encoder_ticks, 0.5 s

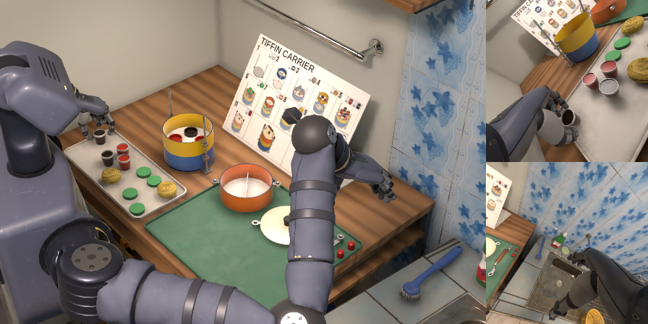R joints 84 46 -53 104 -117 99 -134, 569 -227 392, 0 0 -100, 100 0 0, 96, tips 15 -12 123, 21 106 124, 4 106 125, -13 107 122, -28 104 102. L joints 98 96 -140 67 162 -36 -88, 347 676 36, 4 -1 -100, -98 21 -4, 27, tips 15 -17 124, 15 -76 125, 6 -43 75, -10 -40 66, -21 -39 60. Torso joints 711. Base. Camera -93 -1064 1332, 36 69 -63, 88 -47 -1
3005,2575,1444,3235,720,3178,527,96,15,-12,123,21,106,124,4,106,125,-13,107,122,-28,104,102,3164,3143,459,2807,3889,1643,1051,27,15,-17,124,15,-76,125,6,-43,75,-10,-40,66,-21,-39,60,711,0,0,2048

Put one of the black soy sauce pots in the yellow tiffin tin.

3005,2575,1444,3235,720,3178,527,96,15,-12,123,21,106,124,4,106,125,-13,107,122,-28,104,102,3164,3143,460,2807,3888,1644,1051,21,15,-22,124,15,-72,125,6,-43,74,-9,-40,66,-21,-39,60,711,0,0,2048
